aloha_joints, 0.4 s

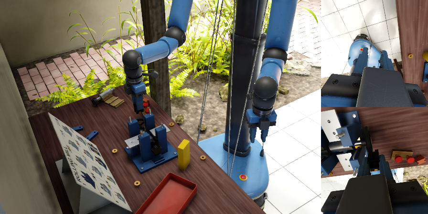R joints -4 20 84 0 -104 25, 554 -186 978, 0 0 -100, -37 -93 0, 24. L joints 15 6 100 0 -106 25, 457 317 964, 0 0 -100, 64 -77 0, 30. Torso joints 828. Base. Camera 1335 604 1778, -61 -52 -60, -61 79 -7
[0.263, 0.104, 1.748, 0.002, -1.847, 0.434, 0.32, -0.064, 0.346, 1.461, -0.003, -1.810, 0.437, 0.26, 0.828, 0.000, 0.000, 0.000]

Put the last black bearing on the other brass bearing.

[0.262, 0.102, 1.751, 0.002, -1.848, 0.435, 0.32, -0.131, 0.471, 1.318, 0.002, -1.790, 0.531, 0.00, 0.828, 0.000, 0.000, 0.000]
